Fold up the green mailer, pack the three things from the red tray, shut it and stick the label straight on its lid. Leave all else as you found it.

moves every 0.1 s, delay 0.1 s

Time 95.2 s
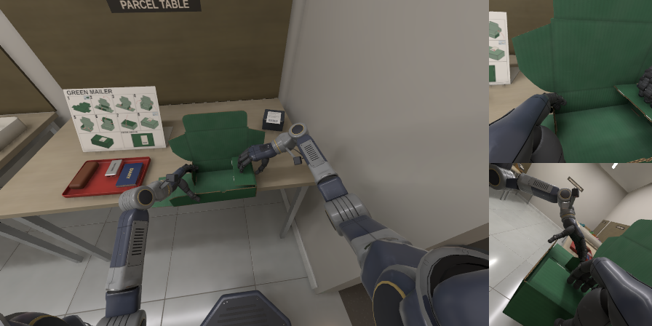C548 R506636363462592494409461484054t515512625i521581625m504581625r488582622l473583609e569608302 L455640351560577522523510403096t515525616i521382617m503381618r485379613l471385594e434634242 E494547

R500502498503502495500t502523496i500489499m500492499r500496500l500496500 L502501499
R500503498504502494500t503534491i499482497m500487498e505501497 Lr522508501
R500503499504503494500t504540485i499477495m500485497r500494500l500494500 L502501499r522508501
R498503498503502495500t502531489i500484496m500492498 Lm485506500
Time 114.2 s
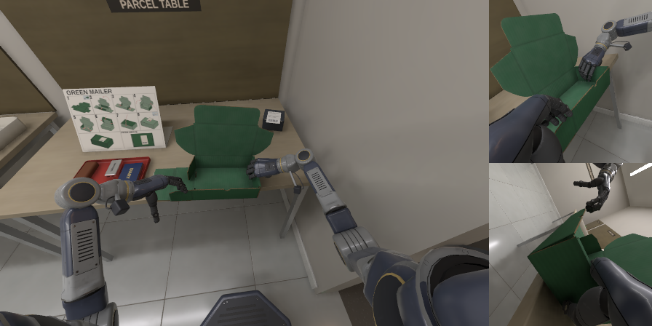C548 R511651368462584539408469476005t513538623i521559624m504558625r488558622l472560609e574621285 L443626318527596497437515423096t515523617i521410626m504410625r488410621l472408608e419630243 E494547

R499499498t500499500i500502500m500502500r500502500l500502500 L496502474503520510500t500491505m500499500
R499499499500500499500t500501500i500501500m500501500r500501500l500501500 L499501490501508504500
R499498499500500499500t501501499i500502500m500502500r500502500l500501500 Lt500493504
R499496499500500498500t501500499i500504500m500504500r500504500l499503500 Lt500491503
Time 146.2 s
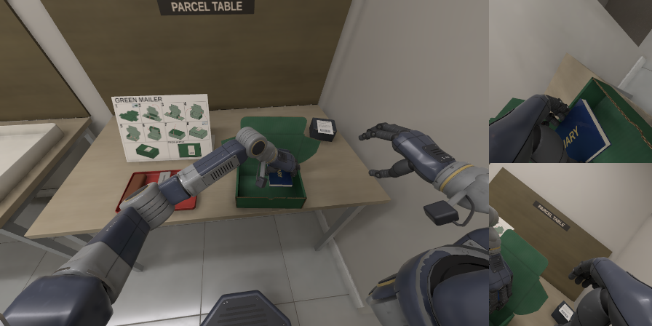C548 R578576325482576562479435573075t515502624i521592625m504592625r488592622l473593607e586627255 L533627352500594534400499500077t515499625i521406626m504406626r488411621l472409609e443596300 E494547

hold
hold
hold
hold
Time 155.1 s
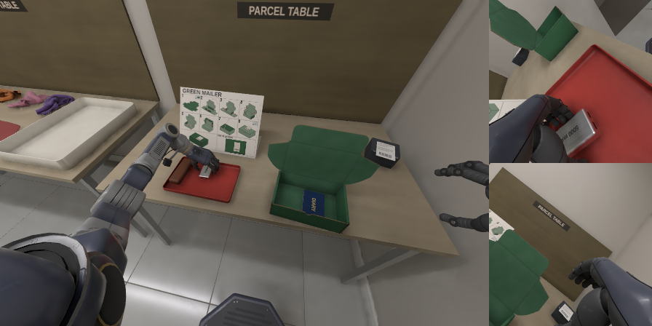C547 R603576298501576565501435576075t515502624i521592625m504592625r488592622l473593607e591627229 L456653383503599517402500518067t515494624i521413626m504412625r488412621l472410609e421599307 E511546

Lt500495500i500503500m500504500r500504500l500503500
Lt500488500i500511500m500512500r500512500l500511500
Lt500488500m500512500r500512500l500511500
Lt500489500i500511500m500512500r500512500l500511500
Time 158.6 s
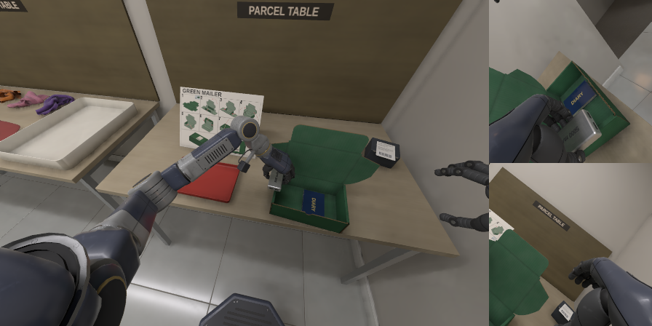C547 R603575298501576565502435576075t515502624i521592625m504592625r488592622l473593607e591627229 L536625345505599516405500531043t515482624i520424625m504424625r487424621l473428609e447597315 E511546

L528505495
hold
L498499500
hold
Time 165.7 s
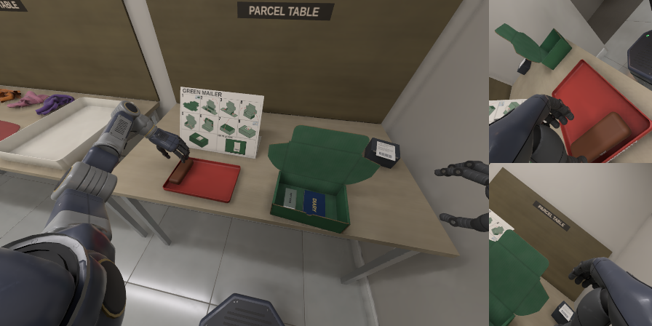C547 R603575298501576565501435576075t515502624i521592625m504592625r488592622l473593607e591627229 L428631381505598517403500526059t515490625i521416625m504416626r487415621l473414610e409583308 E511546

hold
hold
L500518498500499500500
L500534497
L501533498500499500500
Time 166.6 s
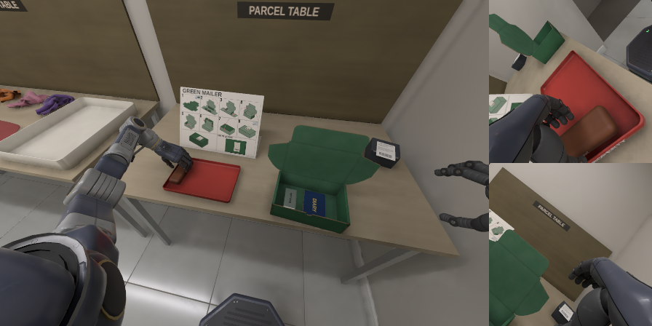C547 R603575298501576565501435576075t515502624i521592625m504592625r488592622l473593607e591627229 L428648380504598517403500524059t515490625i521416625m504416626r487415621l473414610e413589308 E511546

L506504497
L506502497
L505504498t501498500
L503507498t501496500
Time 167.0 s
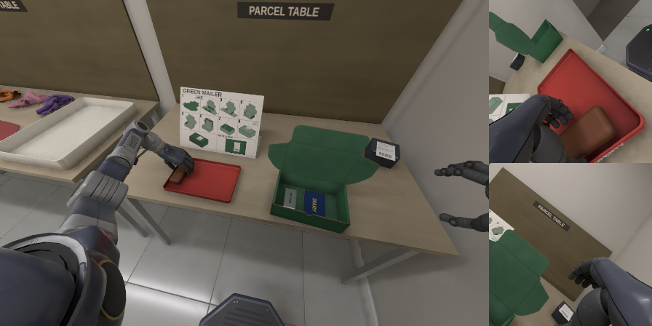C547 R603575298501576565501435576075t515502624i521592625m504592625r488592622l473593607e591627229 L429650380504598517403500524063t514494624i521416625m504416626r487415621l473414610e413591307 E511546

L501509498t501499500i500504500m500505500r500504500l500503500
L499509499i500512500m500512500r500512500l500511500
L498508499i500512500m500512500r500512500
L497508499t502491501i500501500m500500499r500505500l500505499
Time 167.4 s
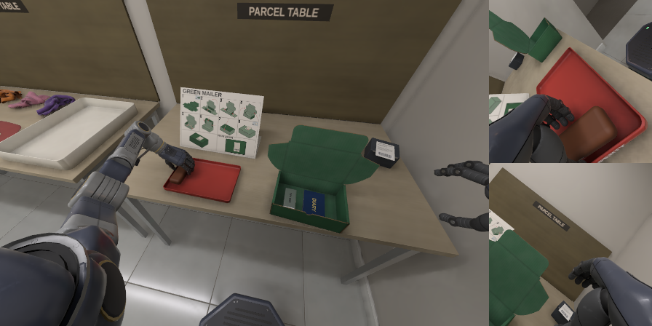C547 R603576298501576565502435576075t515502624i521592625m504592625r488592622l473593607e591627230 L429650381503598518403498524056t514495624i521424626m504424626r487423622l473421610e413591308 E511546

Lt502482500i500502499m500499499r500502500l500503500
Lt502476499i499505499m500502499r500502500
Lt502477498i499507499
L502507498l500502500
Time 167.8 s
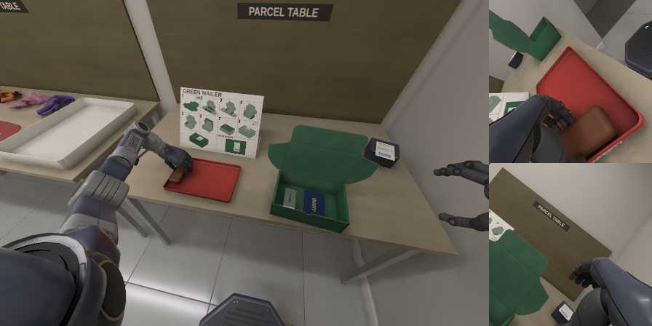C547 R603576298501576565501435576075t515502624i521592625m504592625r488592622l473593607e591627230 L428650381502598518403498524048t513490624i521427625m504426625r487426622l473426610e413590308 E511546

L502500498m500503499
L502492497
L501483497i500507499
L500475498i500509498m500505499r501504499
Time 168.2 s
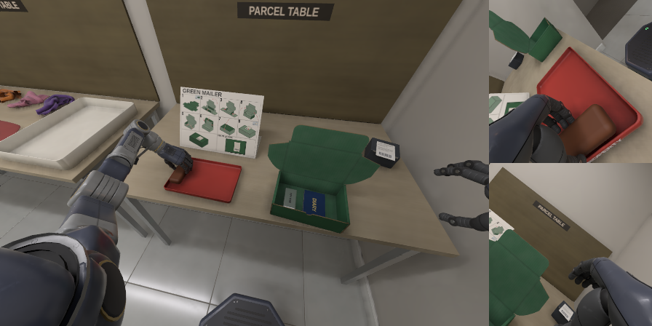C547 R603576298501576565501435576075t515502624i521592625m504592625r488592622l473593607e591627228 L429648380503599517403499524047t515487624i521425625m504425625r487426622l473427609e412590306 E511546

L500472498t500482497e493489500
L500474498t499482497
L500484498
hold
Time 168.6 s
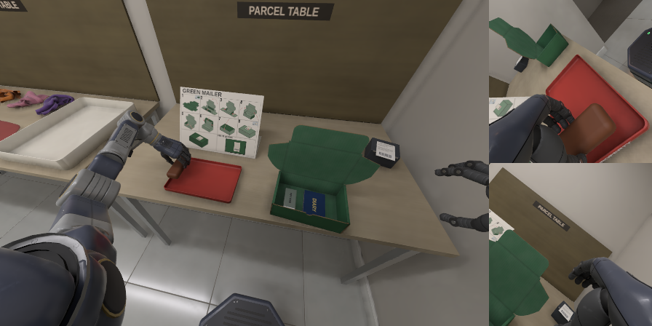C547 R603575298501576565501435576075t515502624i521592625m504592625r488592622l473593607e591627229 L429637380504598517403500524047t515487624i521425625m504425625r488426622l473427609e409587306 E511546

hold
hold
L519496493500496500500
L539493486500491500500
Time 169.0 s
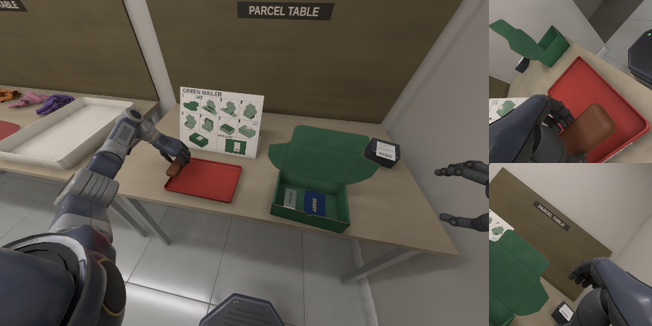C547 R603575298501576565501435576075t515502624i521592625m504592625r488592622l473593607e591627228 L430637379504599517403500524047t515488624i521425625m504425625r488426622l473427609e409589304 E511546

L548491482500488500500e492525478
L552490481500487500500
L556489479500485500500t498481498m500504499r500503499
L557488478500484500500
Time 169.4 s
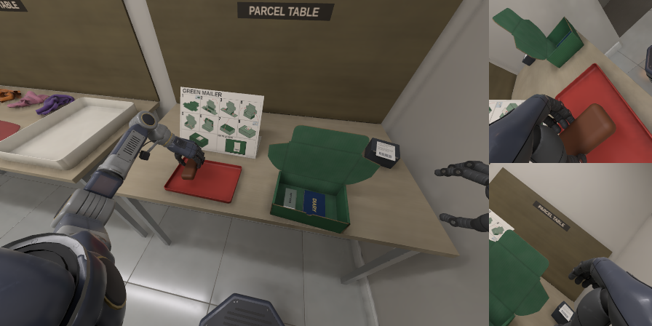C547 R603576298501576565501435576075t515502624i521592625m504592625r488592622l473593607e591627229 L452634372500599517400499505047t515488624i521425625m504425625r488426622l473427609e407600296 E511546

L556487477500483499500e505514492
L556486476500482499500e506510497
L555485475500480499500e510508502
L554485474500479499500
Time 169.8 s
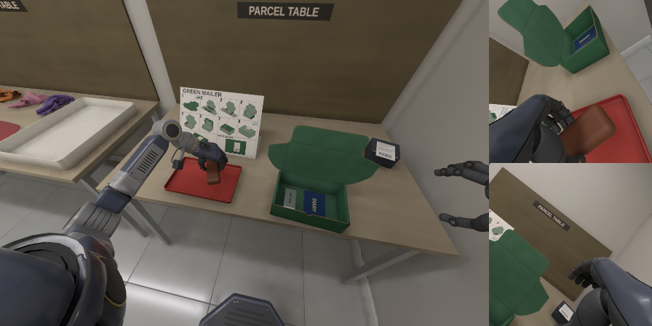C547 R603576298501576565501435576075t515502624i521592625m504592625r488592622l473593607e591627229 L476628362496598517402499478047t513487625i521425625m504425625r487425622l473427609e410605294 E511546

L554485474500478500500
L555487476500478500500
L556489478500478499500
L557493481500478499500
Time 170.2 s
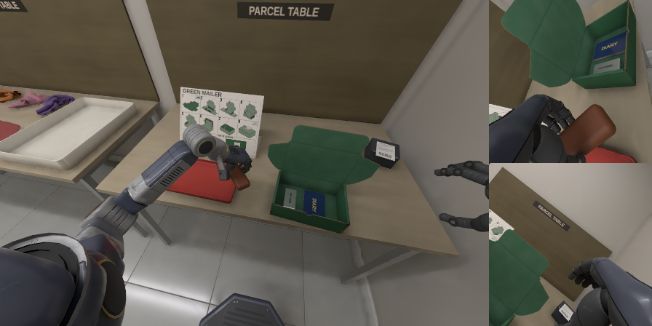C547 R603576298501576565501435576075t515502624i521592625m504592625r488592622l473593607e591627229 L500622352490598515415499448047t513487625i521425625m504425625r487425622l473427609e422605303 E511546

L558496484500478499500e553489529
L559498487500479500500e559486526
L560500489500480500500e565485520
L560503490500480499500e567486511
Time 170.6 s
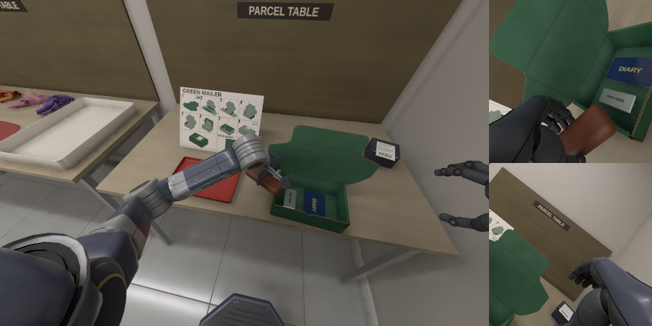C547 R603576298501576565501435576075t515502624i521592625m504592625r488592622l473593607e591627229 L526621345486598511436499423047t513487625i521425625m504425625r487425622l473427609e448600314 E511546

L558504492501482499500e566486503
L554505493501484500500e563484497
L549506495500485499500e557484492
L544506497500486499500
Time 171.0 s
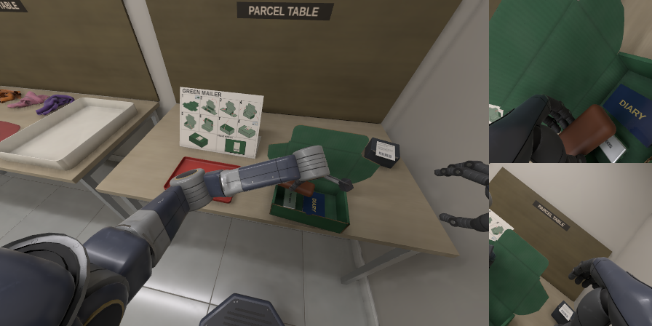C547 R603576298501576565502435576075t515502624i521592625m504592625r488592622l473593607e590627229 L551623342483598507459499409047t513487625i521425625m504425625r487425622l473427609e475593313 E511546

L532504497500490499500
L515501498
L502500499
hold
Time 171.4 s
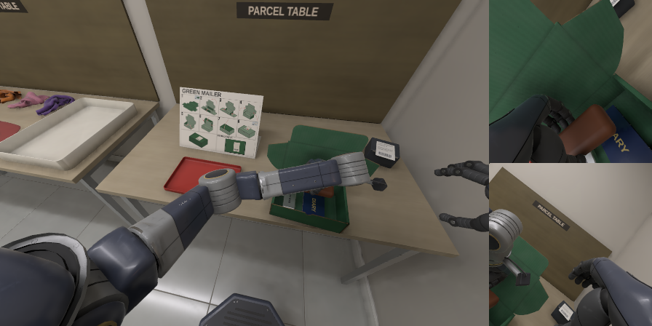C547 R603576298501576565502435576075t515502624i521592625m504592625r488592622l473593607e590627229 L563625342483598505471500404047t513487625i521425625m504425625r487425622l473427609e485590310 E511546

hold
hold
hold
L498499499
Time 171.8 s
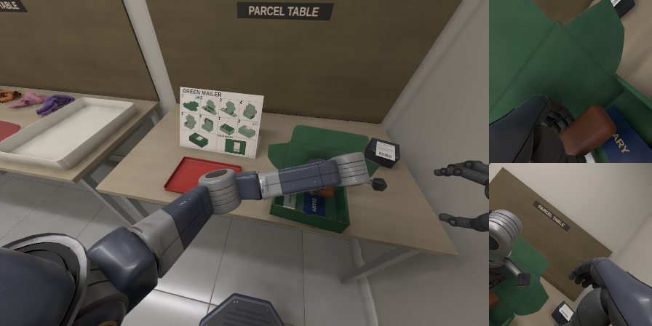C547 R603576298501576565501435576075t515502624i521592625m504592625r488592622l473593607e590627229 L563625342484599505470500404047t513487625i521425625m504425625r487425622l473427609e486590310 E511546

hold
hold
hold
hold
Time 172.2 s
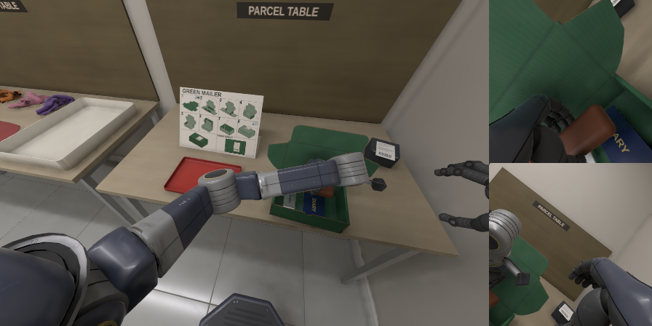C547 R603576298501576565502435576075t515502624i521592625m504592625r488592622l473593607e590627229 L563625342484599505470500405047t513487625i521425625m504425625r487425622l473427609e485590310 E511546

L500514498
L501529498
L501535498
L500532499
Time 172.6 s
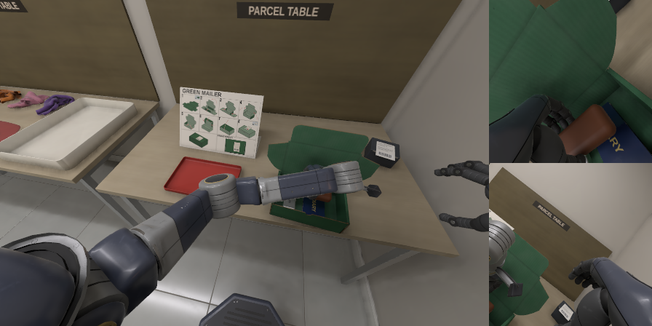C547 R603576298501576565502435576075t515502624i521592625m504592625r488592622l473593607e590627229 L563636341483598505470500405047t513487625i521425625m504425625r487425622l473427609e485594308 E511546

L499525499
L498516499
L498510499
L499507499t499486498i500506499m500504499r500502500e501499500
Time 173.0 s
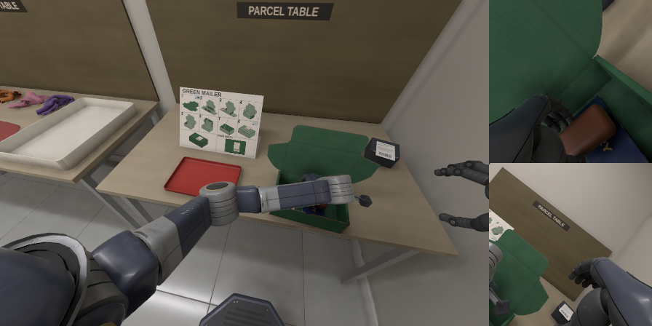C547 R603576298501576565502435576075t515502624i521592625m504592625r488592622l473593607e590627229 L563645341484599505470500405047t513487625i521425625m504425625r487425622l473427609e484598306 E511546

L499503499t500495500i500502500m500501500r500501500
L499500500t500501500i500499500m500499500r500499500l500499500
Lt500502500i500498500m500498500r500498500l500497500
Lt500503500i500497500m500497500r500497500l500496500
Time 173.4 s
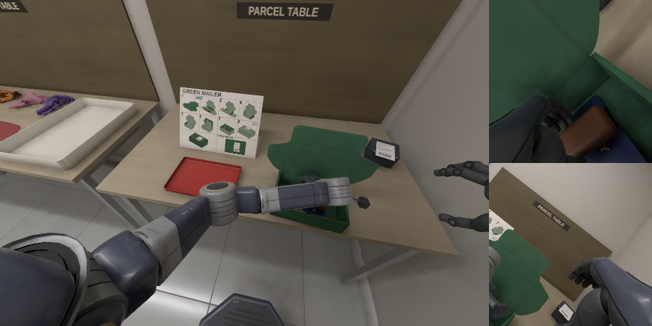C547 R603576298501576565502435576075t515502624i521592625m504592625r488592622l473593607e590627229 L563646341483599505470500405051t513490625i521424625m504424625r487424622l473426609e484598306 E511546

Lt500504500i500496500m500496500r500496500l500495500
Lt501505500i500492500m500492500r500491500l500490500
Lt501502500i500493500m500493500r500492500l500491500
Lt501500500
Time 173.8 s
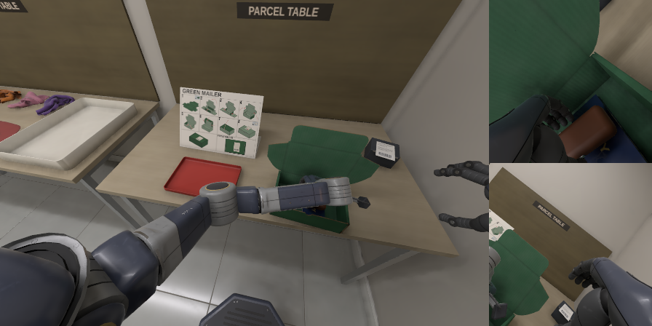C547 R603576298501576565502435576075t515502624i521592625m504592625r488592622l473593607e590627229 L563646341484599505470500405063t514494625i521416625m504416625r487416622l473416610e484598306 E511546

Lt501499500l500497500
Lt501499500l500497500
hold
Lt500499500
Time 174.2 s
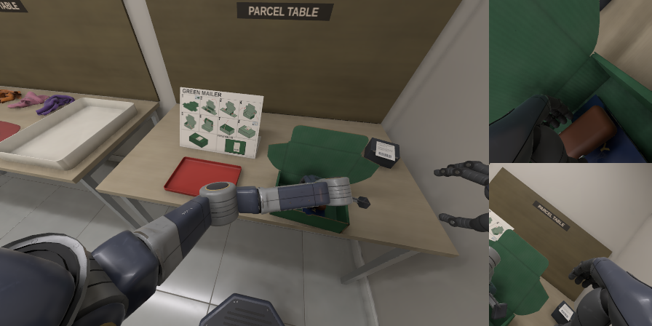C547 R603576298501576565502435576075t515502624i521592625m504592625r488592622l473593607e590627229 L563646341484599505470500405063t515493625i521415625m504415625r487414622l473411609e484598306 E511546

hold
hold
L499478499
L498457499t500504500i500495500m500495500r500495500l500496499
L493452496501502499500t500513500i500487500m500487500r500487500l500491497
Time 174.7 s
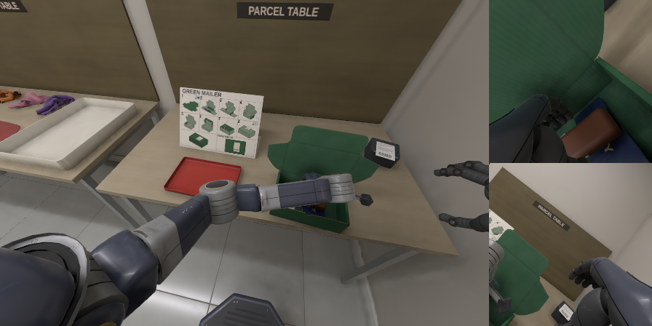C547 R603576298501576565502435576075t515502624i521592625m504592625r488592622l473593607e590627229 L563637341484599505470500405065t515493625i521413625m504413625r487413622l473411609e485595308 E511546

L486459492502505498500t500513500i500488500m500487500r500487500
L473471488504510495500i500492500l499492497e465505514
L463482484505514493500
L455487482506518491500t500501500i500499500m500499500
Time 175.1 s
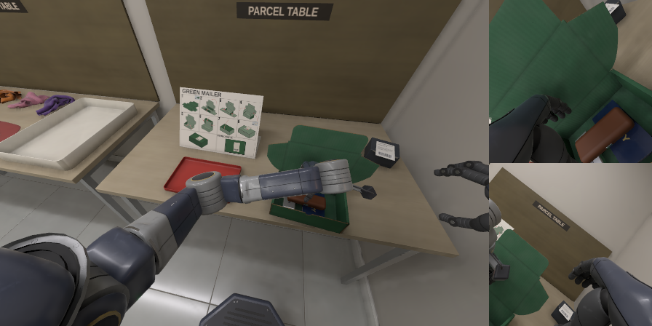C547 R603576298501576565502435576075t515502624i521592625m504592625r488592622l473593607e590627229 L553623337492599513457508410090t515506625i521400625m504401625r487400622l472401605e470597313 E511546

L447486483506522490500
L442485485505524489500e418538474
L441484491504526488500e426549449
L444483499504525487500e444546436
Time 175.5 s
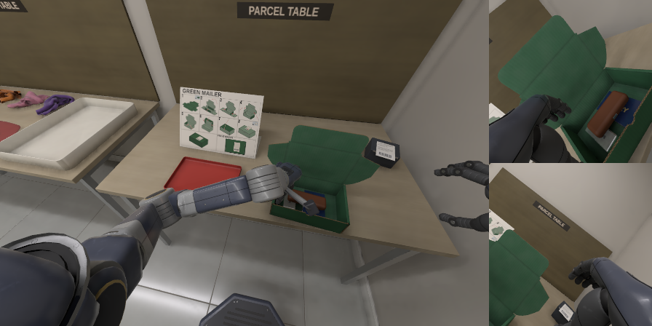C547 R603576298501576565501435576075t515502624i521592625m504592625r488592622l473593607e591627229 L530616332515597520431524432091t515507625i521400625m504400625r487400622l472401605e437614301 E511546

L453484508503521488500e458526449
L465488512502516491500
L482494508501509495500
L495498502
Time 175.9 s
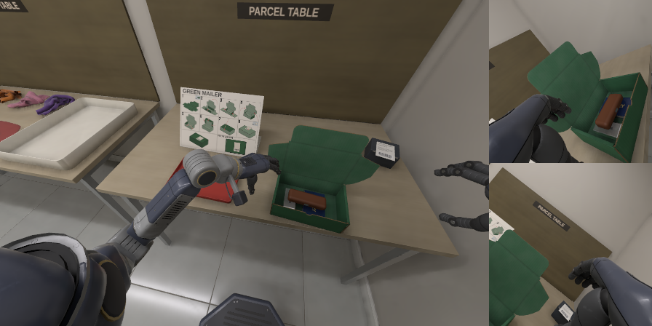C547 R603576298501576565501435576075t515502624i521592625m504592625r488592622l473593607e591627229 L516611335533593518421537451091t515507625i521400625m504400625r487400622l472401605e424621286 E511546

hold
hold
B500498500
B501489502
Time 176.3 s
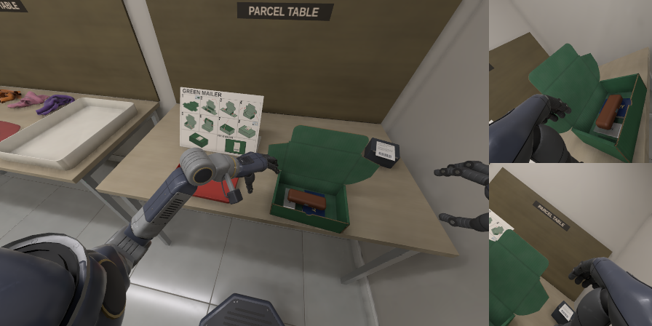C547 R603576298501576565501435576075t515502624i521592625m504592625r488592622l473593607e591627229 L516611335533593517421537451091t515507625i521400625m504400625r487400622l472401605e424621286 E511546

B502475504
B503461506
B504452507
B505449508
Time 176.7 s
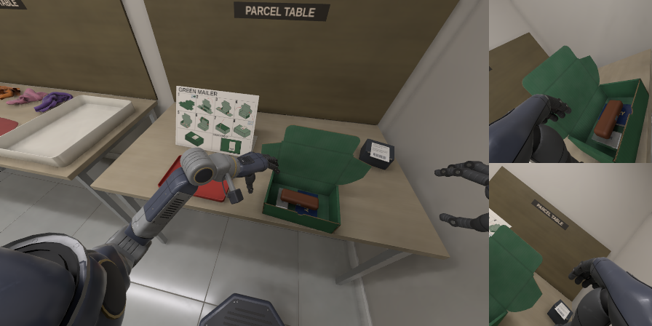C547 R604576298501576565501435576075t515502624i521592625m504592625r488592622l473593607e592627229 L516611335533593517421537451091t515507625i521400625m504400625r487400622l472401605e425621286 E511546

B504453507
B503464506
B502478504
hold
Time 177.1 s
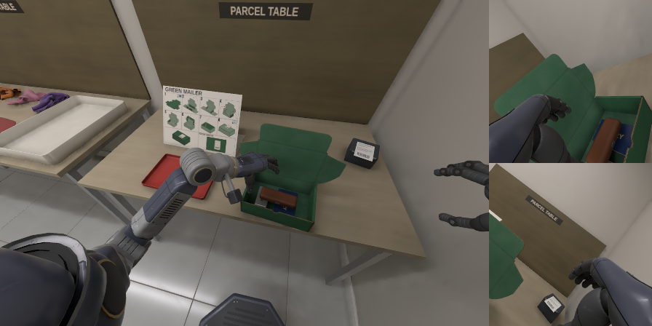C547 R602576298501576565502435576075t515502624i521592625m504592625r488592622l473593607e588627229 L515611335532593517421537451091t515507625i521400625m504400625r487400622l472401605e421621286 E511546

hold
hold
hold
hold
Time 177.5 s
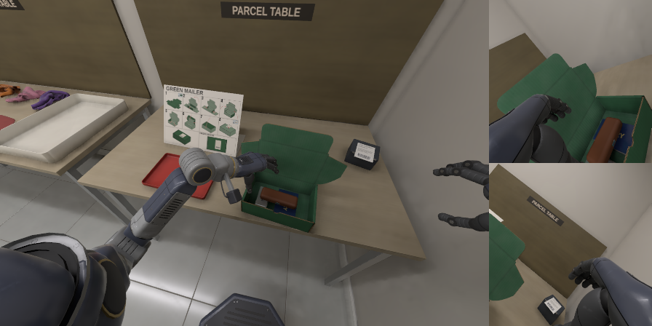C547 R603575298501576565501435576075t515502624i521592625m504592625r488592622l473593607e592627229 L516611335533593517421537451091t515507625i521400625m504400625r487400622l472401605e425621286 E511546

hold
hold
hold
hold
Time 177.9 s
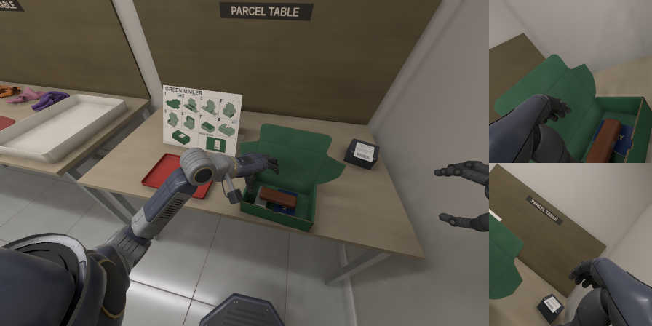C547 R603576298501576565502435576075t515502624i521592625m504592625r488592622l473593607e590627229 L516611335533593517421537451091t515507625i521400625m504400625r487400622l472401605e423621286 E511546

hold
R485513506498488505500t500494500i500505500m500506500r500505500l499505498 L477495502498510494500e500510482
R469526513496476510500t500491500i500508500m500508500r500508499l499507497 L454489504496519487500e503516472
R461532516495471511500l500505498 L443485507493520482500e504511482
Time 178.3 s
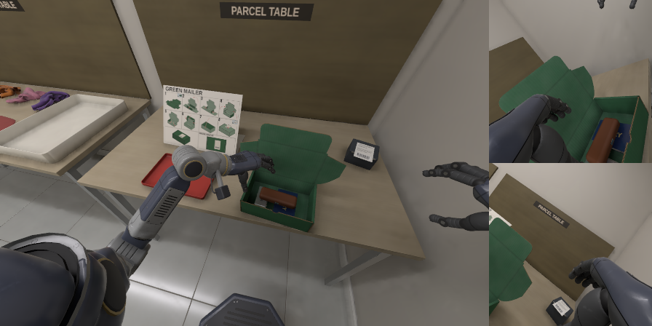C547 R596582301484578561493437578085t515497624i521597625m504597625r488597622l472598606e587629230 L506609336543590509418543461091t515507625i521400625m504400625r487400622l472401605e424625280 E511546

R458533517495470510500m500503500l500503499 L441483511490517481500e496499498
R457535518494471509500r500501500 L454486509491512485500
R457535519493473507500 L474491505494506491500
R465528515495479504500 L490496501497502496500
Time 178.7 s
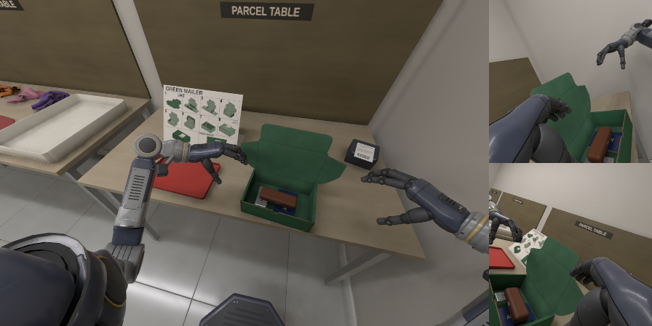C547 R576597308450578538467442574092t515493624i521600625m504600625r487600621l472600605e581631233 L489603339561578490423556470091t515507625i521400625m504400625r487400622l472401605e423624279 E511546

R476518509497487502500
R488509504498494501500 L500499498
R496503501
R500500499500500500500
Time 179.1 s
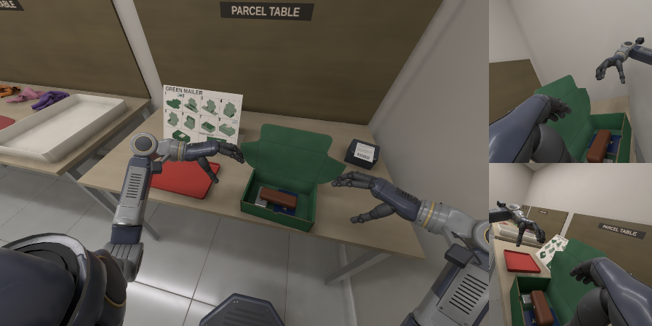C547 R569603311444578529458444571092t515493624i521600625m504600625r487600621l472600605e580632235 L488603339562578489424557469091t515507625i521400625m504400625r487400622l472401605e422624279 E511546

hold
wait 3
L501500499
hold
hold
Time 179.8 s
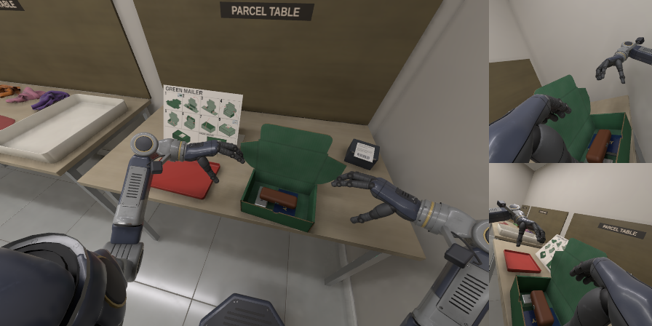C547 R569603311444578529458444571092t515493624i521600625m504600625r487600621l472600605e580632235 L488603339562578489423557469091t515507625i521400625m504400625r487400622l472401605e422624279 E511546

hold
Re506498495
Re512496488
Re515494484
Re517493483
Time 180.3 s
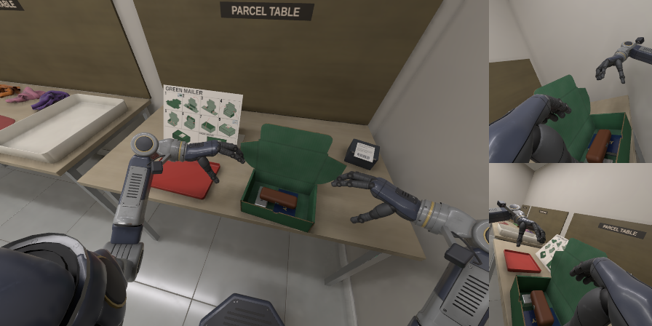C547 R569603311444578529458444571092t515493624i521600625m504600625r487600621l472600605e584630230 L488603339562578489424557469091t515507625i521400625m504400625r487400622l472401605e422624279 E511546

Re518491482
Re520489482
Re521487481
Re522484480
